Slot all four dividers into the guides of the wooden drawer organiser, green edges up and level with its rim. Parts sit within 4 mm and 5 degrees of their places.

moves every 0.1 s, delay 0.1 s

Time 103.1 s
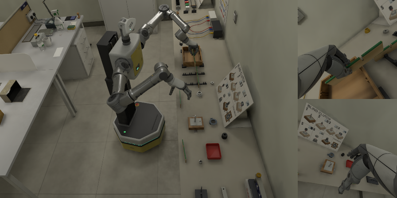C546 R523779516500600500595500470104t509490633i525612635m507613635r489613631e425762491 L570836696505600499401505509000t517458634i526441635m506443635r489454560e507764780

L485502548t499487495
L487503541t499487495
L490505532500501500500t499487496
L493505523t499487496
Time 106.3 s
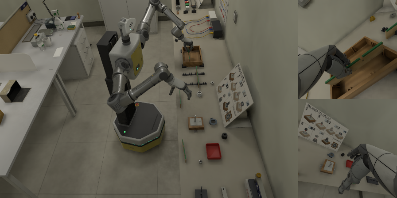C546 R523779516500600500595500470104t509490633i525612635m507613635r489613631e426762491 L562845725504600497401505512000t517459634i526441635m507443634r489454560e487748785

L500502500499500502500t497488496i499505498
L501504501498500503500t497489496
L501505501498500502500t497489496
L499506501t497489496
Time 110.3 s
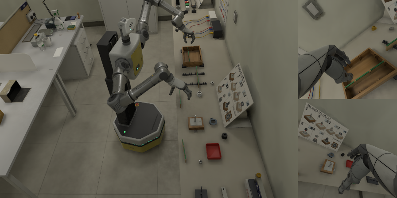C546 R523779516500600500595500470104t509490633i525612635m507613635r489613631e426762491 L562821725501600495401502512032t515473634i525425636m507425635r489456571e477735783

B502493498
B507482493
B511468487
B515456483
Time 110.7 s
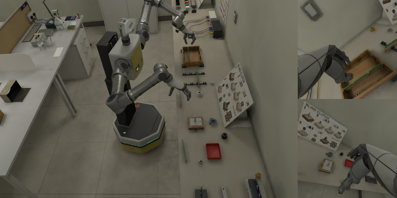C546 R522778512500600499595500469104t509490633i525612635m507613635r489613631e425762488 L563822720501600494401502513032t515473634i525425636m507425635r489456571e478735779

B518447480
B520441477
L498499501 B520439476
B519441477
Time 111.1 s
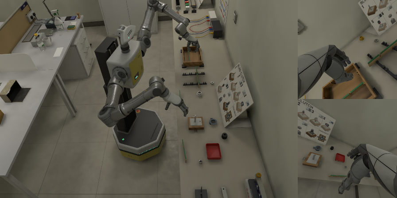C546 R515780484500600500593500464104t509490633i525612635m507613635r489613631e415762466 L567821690501600494402502519032t515473634i525425636m507425635r489456571e485735753

B518446479
B515454482
B511465486
B507478491
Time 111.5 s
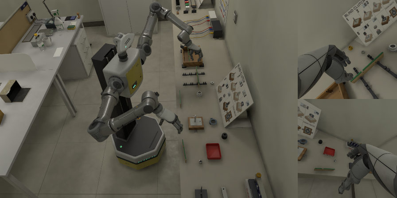C546 R503780452500600501591500458104t509490633i525612635m507613635r489613631e404762443 L569821654501600495403502525032t515473634i525425636m507425635r489456571e491735726

B504490496
B505491496
B510481493
B516468489
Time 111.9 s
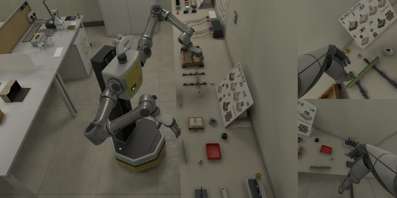C546 R501778447500600499590500456104t509490633i525612635m507613635r489613631e401762436 L570822647501600494404502526032t515473634i525425636m507425635r489456571e493735717

B521456485
B524448481
B527443479
B528442479
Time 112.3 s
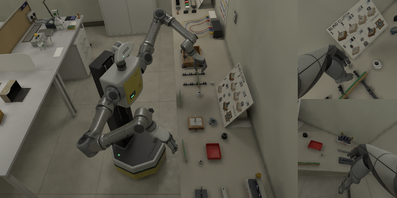C546 R493780420500600500588500452104t509490633i525612635m507613635r489613631e394762418 L572821617500600495405502531032t515473634i525425636m507425635r489456571e498735695

B527444480
B524449481
B520456483
B516467488
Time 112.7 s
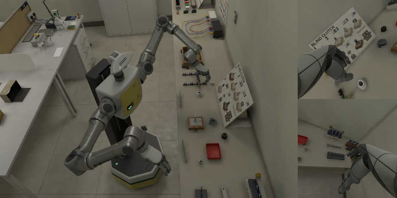C546 R483780391500600500585500447104t509490633i525612635m507613635r489613631e384762394 L572821584500600495407502536032t515473634i525425636m507425635r489456571e503735665

B510480493
hold
hold
hold
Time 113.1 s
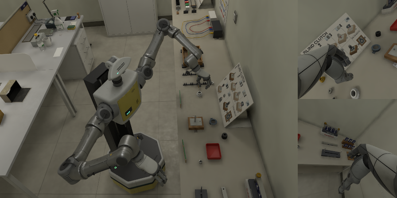C546 R479780382500600500584500446104t509490633i525612635m507613635r489613631e379762385 L572821573500600495408502538032t515473634i525425636m507425635r489456571e505735652

hold
hold
hold
hold
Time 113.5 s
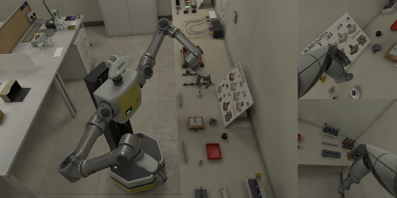C546 R479780383500600500584500446104t509490633i525612635m507613635r489613631e379762385 L572821574500600494408502538032t515473634i525425636m507425635r489456571e505735652

hold
hold
hold
L496500494500495500500
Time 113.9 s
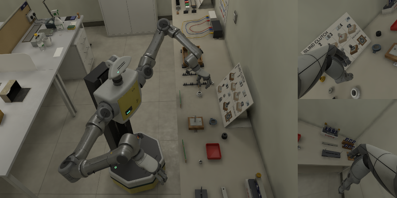C546 R479779383500600500584500446104t509490633i525612635m507613635r489613631e379762385 L572821574500600494408502538032t515473634i525425636m507425635r489456571e505735652

L493500487500489500500
L491500479501483499500
L489499474501477499500
L487499467501471499500
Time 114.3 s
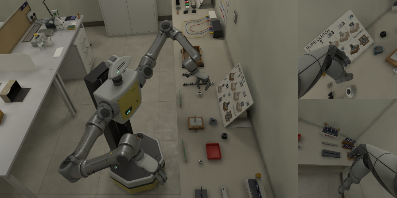C546 R479779383500600500584500446104t509490633i525612635m507613635r489613631e379762385 L570822569500600495403502525032t515473634i525425636m507425635r489456571e510739652

L486499463501468499500
L485500461501467499500
L484500461502467499500e573557427
L484500464503470499500e559525423
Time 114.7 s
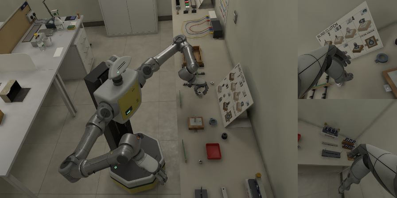C546 R480779383500600500584500446104t509490633i525612635m507613635r489613631e379762385 L565822555504600495402503482032t515473634i525425636m507425635r489456571e535765640

L485499467503474500500e542486427
L486499470502475500500e530464431
L486498468502472500500e523454425
L485499465502468500500e518460422
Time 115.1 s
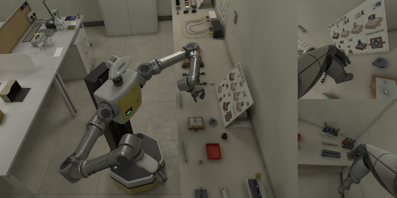C546 R479779383500600500584500446104t509490633i525612635m507613635r489613631e379762385 L558822540506600499420504441032t515473634i525425636m507425635r489456571e553764611

L485499462502466500500e511471421
L485499461502466501500e506483430
L485500462501466501500e501488437
L484500463501467501500e496485442
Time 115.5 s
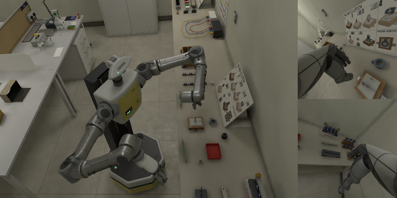C546 R479780383500600500584500446104t509490633i525612635m507613635r489613631e379762385 L552822524505600504456506410032t515473634i525425636m507425635r489456571e558752580

L484499463500467501500e492483447
L485500462500467501500e489483451
L486500462500466501500e487484455
L486500462499466502500e486486458
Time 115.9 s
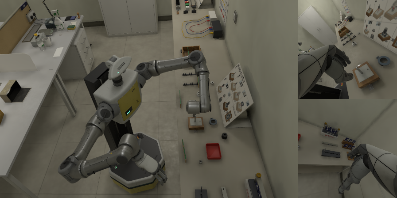C546 R479780383500600500584500446104t509490633i525612635m507613635r489613631e379762385 L545822509502600508502508400032t515473634i525425636m507425635r489456571e555745558

L485500463499466501500e489496466
L485500463499466501500e494508473
L486501463499466501500
L486501463498467501500
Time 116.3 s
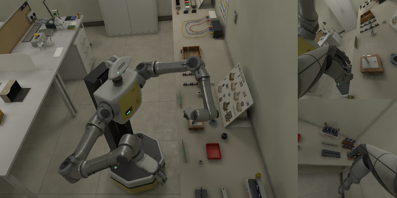C546 R479780383500600500584500446104t509490633i525612635m507613635r489613631e379762385 L539822493498600509549509413032t515473634i525425636m507425635r489456571e550743543

L485501463498467501500
L485502463498466501500
L485507463498466501500
L485516464498466500500
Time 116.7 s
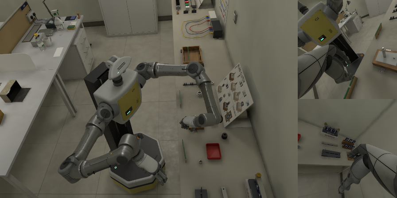C546 R479780383500600500584500446104t509490633i525612635m507613635r489613631e379762385 L533823477494600507583509445032t515473634i525425636m507425635r489456571e549749537

L486529465498467500500
L487537468498470500500
L489538474498475501500
L492533481497481500500
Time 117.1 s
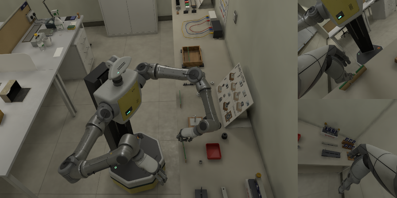C546 R479780383500600500584500446104t509490633i525612635m507613635r489613631e379762385 L527834464493600504598508481032t515473634i525425636m507425635r489456571e550758534

L494525487497487500500
L496516492498491500500
L498507496
hold
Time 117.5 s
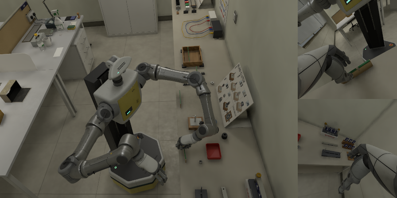C546 R479780383500600500584500446104t509490633i525612635m507613635r489613631e379762385 L524845458492600501600508503032t515473634i525425636m507425635r489456571e551766533

hold
hold
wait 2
L500500502
hold
